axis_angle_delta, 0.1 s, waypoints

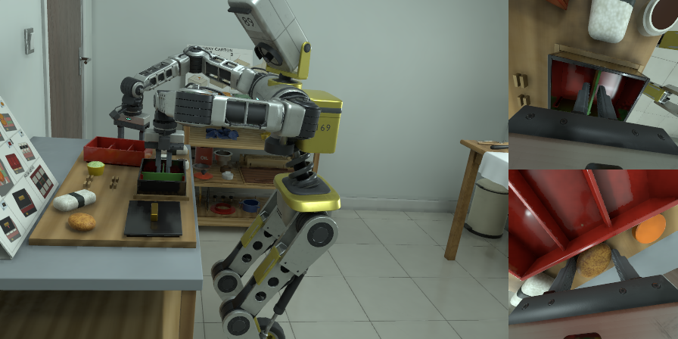R 488 -263 37, 0 -12 -99, 90 -43 6, 65. L 387 25 49, 0 0 -100, -100 4 0, 16. Base. Camera 439 1413 537, -22 -92 -32, -98 20 10

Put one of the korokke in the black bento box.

right position: 0.0 0.0 0.1; rotation: 0.11 -0.61 -0.78 0.4; gripper: 5.9
left position: 0.0 0.0 0.0; rotation: -0.10 0.28 -0.95 0.5
base: 0.0 0.0 0.0
